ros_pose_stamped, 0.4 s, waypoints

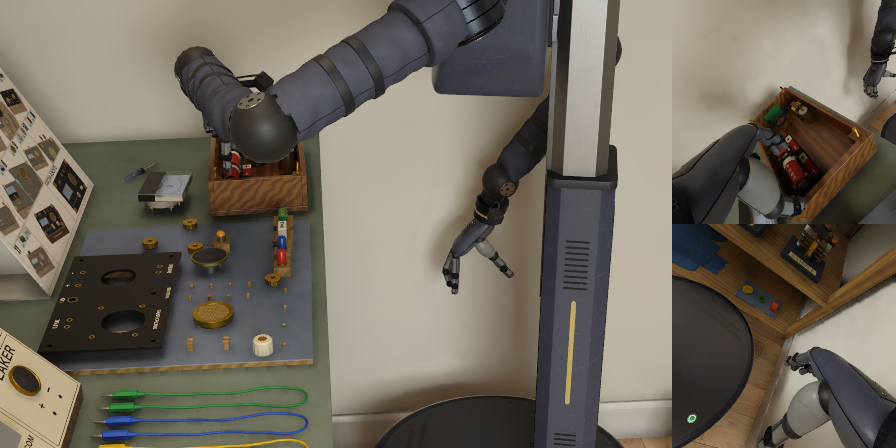R 70 -264 533, -33 -3 -94, 94 7 -33, 96, tips 15 -12 123, 21 106 124, 4 106 125, -13 107 122, -28 104 102. L 478 51 926, 1 -6 -100, -4 100 -6, 67, tips 15 -6 125, 24 -88 126, 7 -87 125, -10 -40 66, -21 -39 59. Base. Camera -96 1771 1658, 20 -88 -44, -98 -21 -4
right_pose: {position: {x: 0.0702, y: -0.2643, z: 0.5329}, orientation: {x: -0.669, y: -0.724, z: 0.125, w: 0.115}}
right_gripper: {position: 0.0960}
right_thumb: {thumb_x: 0.0150, thumb_y: -0.0121, thumb_z: 0.1231}
right_index: {index_x: 0.0211, index_y: 0.1057, index_z: 0.1242}
right_middle: {middle_x: 0.0040, middle_y: 0.1063, middle_z: 0.1253}
right_ring: {ring_x: -0.0125, ring_y: 0.1067, ring_z: 0.1216}
right_little: {little_x: -0.0281, little_y: 0.1044, little_z: 0.1022}
left_pose: {position: {x: 0.4777, y: 0.0512, z: 0.9258}, orientation: {x: -0.021, y: 0.999, z: -0.030, w: 0.006}}
left_gripper: {position: 0.0670}
left_thumb: {thumb_x: 0.0150, thumb_y: -0.0056, thumb_z: 0.1246}
left_index: {index_x: 0.0236, index_y: -0.0876, index_z: 0.1257}
left_middle: {middle_x: 0.0067, middle_y: -0.0875, middle_z: 0.1253}
left_ring: {ring_x: -0.0098, ring_y: -0.0402, ring_z: 0.0661}
left_little: {little_x: -0.0213, little_y: -0.0389, little_z: 0.0593}
base: {forward: 0.0000, left: 0.0000, turn_left: 0.000}

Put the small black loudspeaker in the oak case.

right_pose: {position: {x: 0.0703, y: -0.2644, z: 0.5329}, orientation: {x: -0.669, y: -0.724, z: 0.125, w: 0.115}}
right_thumb: {thumb_x: 0.0149, thumb_y: -0.0120, thumb_z: 0.1231}
right_index: {index_x: 0.0211, index_y: 0.1056, index_z: 0.1243}
right_ring: {ring_x: -0.0126, ring_y: 0.1067, ring_z: 0.1216}
left_pose: {position: {x: 0.4615, y: 0.2005, z: 0.9227}, orientation: {x: 0.073, y: 0.997, z: -0.012, w: 0.000}}
left_gripper: {position: 0.0667}
left_thumb: {thumb_x: 0.0151, thumb_y: -0.0057, thumb_z: 0.1246}
left_index: {index_x: 0.0236, index_y: -0.0878, index_z: 0.1257}
left_middle: {middle_x: 0.0066, middle_y: -0.0877, middle_z: 0.1253}
left_ring: {ring_x: -0.0098, ring_y: -0.0401, ring_z: 0.0657}
left_little: {little_x: -0.0210, little_y: -0.0390, little_z: 0.0585}
